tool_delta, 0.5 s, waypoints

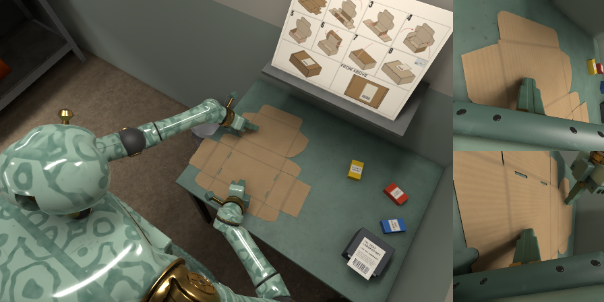R -31 1025 390, 19 59 79, 14 -81 57, 0. L 25 1021 617, 76 65 3, 48 -54 -69, 0. Base. Camera 1669, -7 89 45, 100 8 0

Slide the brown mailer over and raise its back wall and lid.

R528496504502498501500 L491479489498498502500 B500500500
